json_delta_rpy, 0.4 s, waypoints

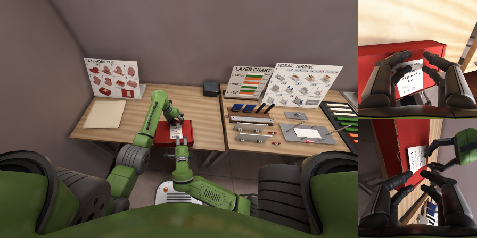R 362 -14 135, 84 1 -54, 54 1 84, 15, tips 19 -17 146, 18 14 146, -18 14 146, -18 -15 146. L 515 6 101, 1 -37 -93, 0 -93 37, 22, tips 19 19 147, 18 -20 147, -18 -20 147, -18 19 147. Base. Head 0 57. Camera 98 -1 785, 54 0 -84, 0 -100 0

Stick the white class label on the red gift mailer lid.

{"right": {"position": {"x": 0.3, "y": -1.7, "z": 0.4}, "rotation": {"roll": 0.0, "pitch": 0.4, "yaw": -0.2}, "grip": 0.16, "thumb": {"thumb_x": 0.0, "thumb_y": -1.5, "thumb_z": 0.3}, "index": {"index_x": 0.0, "index_y": 4.3, "index_z": 0.9}, "middle": {"middle_x": 0.0, "middle_y": 3.8, "middle_z": 0.8}, "ring": {"ring_x": 0.0, "ring_y": -2.6, "ring_z": 0.6}}, "left": {"position": {"x": -1.9, "y": 1.4, "z": -10.3}, "rotation": {"roll": -0.1, "pitch": 0.7, "yaw": 0.0}, "grip": 0.28, "thumb": {"thumb_x": 0.0, "thumb_y": 0.2, "thumb_z": 0.5}, "index": {"index_x": 0.0, "index_y": -12.7, "index_z": 2.7}, "middle": {"middle_x": 0.0, "middle_y": -13.1, "middle_z": 4.1}, "ring": {"ring_x": 0.0, "ring_y": -0.1, "ring_z": 0.0}}, "base": {"forward": 0.2, "left": 0.1, "turn_left": 0.0}}
